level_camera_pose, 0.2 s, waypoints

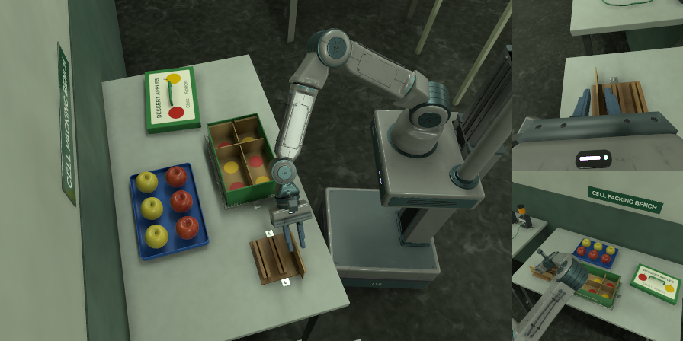R 119 1114 484, 20 69 -69, -96 0 -27, 26. Base. Camera 1205, 0 83 55, 100 0 0
R530779371520569431404500473026 B500500500

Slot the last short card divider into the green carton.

R531783368520569430404500473026
